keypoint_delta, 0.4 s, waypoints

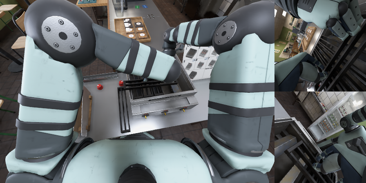R 166 420 338, -9 100 -2, 13 -1 -99, 4, tips 13 27 105, 13 51 105, 5 36 63, -8 34 56. L 40 417 322, -19 98 -3, 13 0 -99, 4, tips 12 -27 104, 13 -51 106, 6 -36 63, -8 -34 56. Base. Head 0 60. Camera 1388, 0 87 49, 100 0 0

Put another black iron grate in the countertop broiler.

R496532497501501506502501497t500499500i500501500m500500499r500500500 L498536502498499495496499504t500500500i500499500m500500500r500500500 B500500500
